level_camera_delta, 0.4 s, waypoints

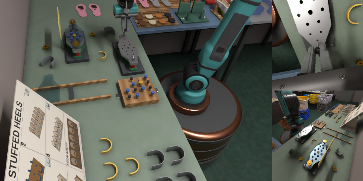R -12 620 1019, 0 100 -1, -97 0 -26, 11. Camera 1512, 5 72 69, 100 -7 0

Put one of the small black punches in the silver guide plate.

R500513501502500500498
